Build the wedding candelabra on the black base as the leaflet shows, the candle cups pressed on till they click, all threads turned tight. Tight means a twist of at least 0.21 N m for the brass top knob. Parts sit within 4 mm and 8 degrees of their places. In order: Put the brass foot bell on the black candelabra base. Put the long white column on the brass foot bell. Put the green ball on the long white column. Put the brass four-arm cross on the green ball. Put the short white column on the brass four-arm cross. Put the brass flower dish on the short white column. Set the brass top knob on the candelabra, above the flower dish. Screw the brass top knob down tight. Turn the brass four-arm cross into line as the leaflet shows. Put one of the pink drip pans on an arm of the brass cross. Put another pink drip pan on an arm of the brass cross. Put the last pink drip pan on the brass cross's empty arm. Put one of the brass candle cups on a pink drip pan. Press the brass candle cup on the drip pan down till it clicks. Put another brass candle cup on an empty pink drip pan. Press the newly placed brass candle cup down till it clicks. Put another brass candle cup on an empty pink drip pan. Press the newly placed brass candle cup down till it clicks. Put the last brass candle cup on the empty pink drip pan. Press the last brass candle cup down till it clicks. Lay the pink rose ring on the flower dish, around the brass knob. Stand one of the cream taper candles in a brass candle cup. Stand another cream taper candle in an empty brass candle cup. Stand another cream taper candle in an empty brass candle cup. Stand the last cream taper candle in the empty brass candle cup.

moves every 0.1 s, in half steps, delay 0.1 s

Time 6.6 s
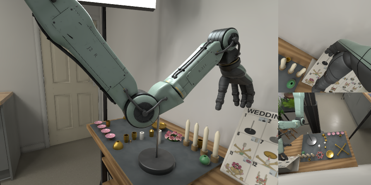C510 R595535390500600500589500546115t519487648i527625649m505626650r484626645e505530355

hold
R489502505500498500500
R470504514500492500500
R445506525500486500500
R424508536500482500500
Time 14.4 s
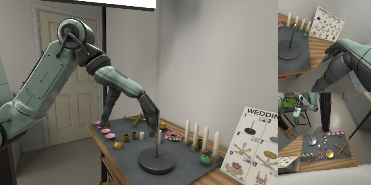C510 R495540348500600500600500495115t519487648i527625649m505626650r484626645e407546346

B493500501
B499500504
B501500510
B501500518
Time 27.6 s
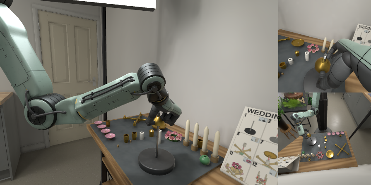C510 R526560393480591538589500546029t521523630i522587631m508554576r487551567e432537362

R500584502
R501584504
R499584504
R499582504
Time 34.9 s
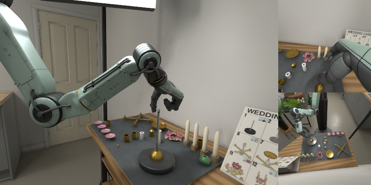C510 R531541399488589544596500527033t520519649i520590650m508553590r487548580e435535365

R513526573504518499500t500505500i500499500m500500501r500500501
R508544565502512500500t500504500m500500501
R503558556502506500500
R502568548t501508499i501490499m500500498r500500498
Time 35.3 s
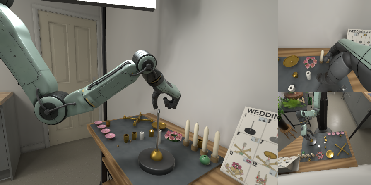C510 R534546415493588546599501514029t520522648i520588650m508552590r487548580e433537372

R500572544t500500501i499500500m500501500r500500499
R499572542t500504500i500496500m500500499
R499572542t499498500i499505500m500500501
R499574540
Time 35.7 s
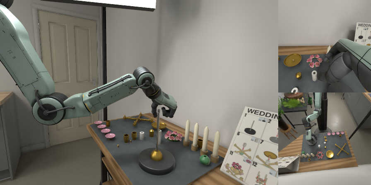C510 R534561425493588547599501514024t520525649i520585650m508553589r487548579e428538375

R499574536
R500570528
R500556516500502498500
R499540504
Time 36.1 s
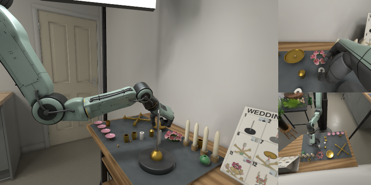C510 R534576433493588547599501514026t519525648i520588650m508552590r487548579e426539377

R498520500
R500506500500500500500
hold
hold
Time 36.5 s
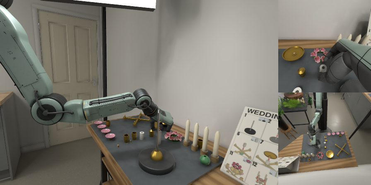C510 R534582434494588547599500513026t519525648i519588650m508552590r487548579e425539377

R498514498
R498532498
R498542498
R500544498
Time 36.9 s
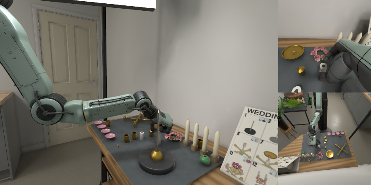C510 R534585434494588547599500513026t519525648i519588650m508552590r487548579e425539377

R500542498
R500534500t500502500
R500520500t500505500i500496500
R500510500
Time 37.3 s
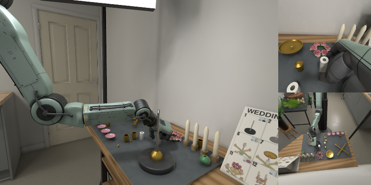C510 R534594434493588547599500513026t519525648i519588650m508552590r487548579e425539377

hold
Rt500503500i500496500
hold
Rt500502500i500496500
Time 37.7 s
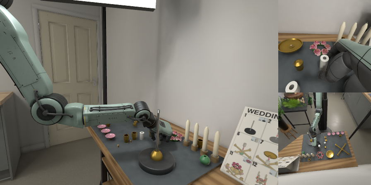C510 R534595434494588547599500513018t520530648i520583650m508552589r487548579e425539377

Rt500503500i501496500
hold
Rt500503500i501496500
Rt500503500i500497500
Rt500503500i500497500
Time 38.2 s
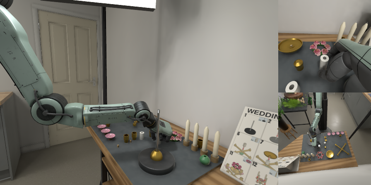C510 R534595434494588547599500513013t520534648i521579650m508552590r487548579e425539377

Rt500503500i500496500
Rt500503500i500501500
Rt500505499i500495499m500500499
Rt501511497i502488496m500500496r500500497
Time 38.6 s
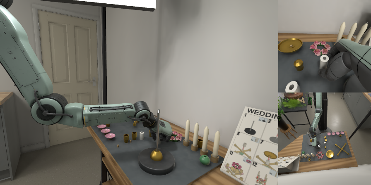C510 R534595434494588547599500513010t520536649i521577650m508552590r487548579e425539377

Rt502517495i503482494r500500496
R500496500m500500496
R500478500t501517495i502483495m500500496r500500497
R498458498m500500496r500500497
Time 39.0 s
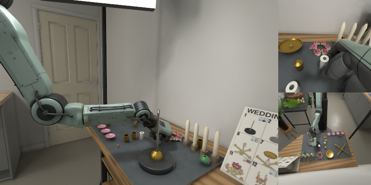C510 R534595434494588547599500513007t520537648i522575649m508553585r487548575e425539377

R495440495m500500496r500500497
R491426489t502517495m500500496r500501497
R488414483m500500496r500501497
R485406478
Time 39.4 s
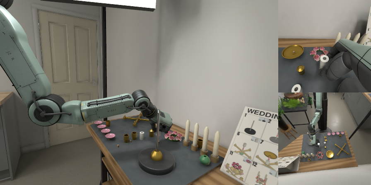C510 R532580432494588547599500513007t519537648i521575650m508553580r487549572e424540376

R485402476m500501497r500501497
R483402478
R483402478
R485400478r500502499
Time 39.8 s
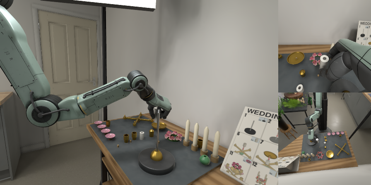C510 R529559427495588547599500513008t519537648i521575650m508554576r487550568e423540375

R485400478
R485404474
R487414459
R493428442
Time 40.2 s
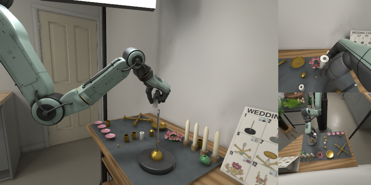C510 R525538421495588547599499513008t519537648i521575650m508554576r487552568e428539374

R500458421
R504484405
R507500400
R508504404
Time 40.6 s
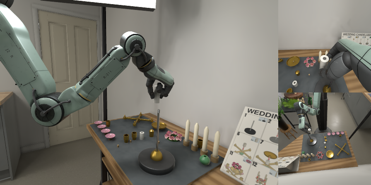C510 R525531403494588547599500513008t519537648i521575650m508554576r487552568e432537369

R506504423
R505504447
R503502473
hold
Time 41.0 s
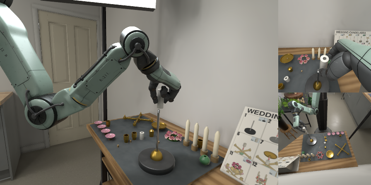C510 R526532388494588547599500513008t519537648i521575650m508554576r487552568e433536362

hold
Rt503518495
R501500504
R498502518
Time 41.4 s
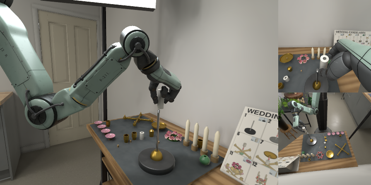C510 R526532388494588547599500513008t519537648i521575650m508554576r487552568e433536361

R496506533
R496516529
R498526514
R499540504
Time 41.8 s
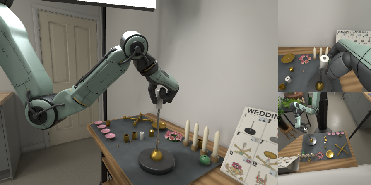C510 R526534393494588547599500513008t520538648i521575650m508554576r487552568e432537363

R500554498
R500570498
R498584500
R498588502
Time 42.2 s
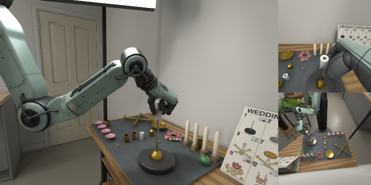C510 R526548393493588547599500513008t520538648i521575650m508554576r487552568e426540364

R500586500
R500588500
R500586500
R498578500
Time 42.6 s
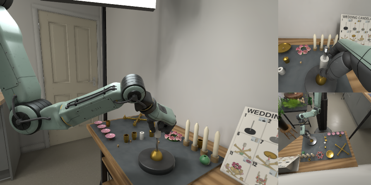C510 R526567393493588547599501513008t520538648i521575650m508554576r487552568e419542365

R500566500500502498500
R500550500
R498532500
R500516500
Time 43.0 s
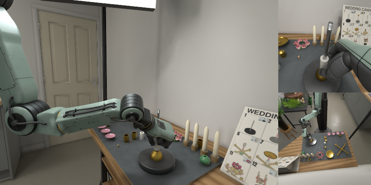C510 R526581393494588547599500513008t520538648i521575650m508554576r487552568e415543365

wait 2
Rt501513496i502487496
R500500502t501504499i501496499
Rt500499500i500501500
hold
R500500500i500501500
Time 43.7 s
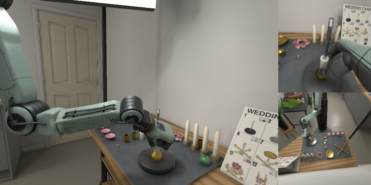C510 R526581393494588547599500513010t520536649i521576650m508554576r487552568e415543365

Rt500499500
Rt500497500i499503500
Rt500492500i499507500m500499503r500498503
Rt500493500m500497505r500497507
Rt500496500m500499508r500497508
R500496498i500501500m500500507r500498507
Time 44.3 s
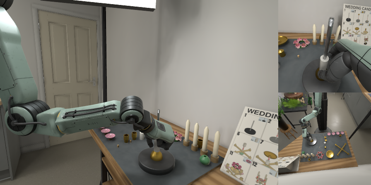C510 R526582393494588547599500513019t520529649i520583650m508552579r487550571e415543365

R501482492m500501507r500499505
R502466484m500501505
R505454475r500500502
R511448472
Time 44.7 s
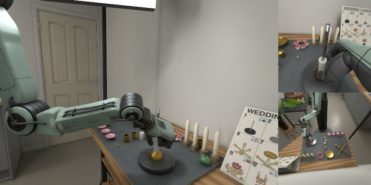C510 R526578392494588547599500512021t520528649i520584650m508552588r487548578e415543364

R537460477m499500501
R565478488
R582492498
R589498505
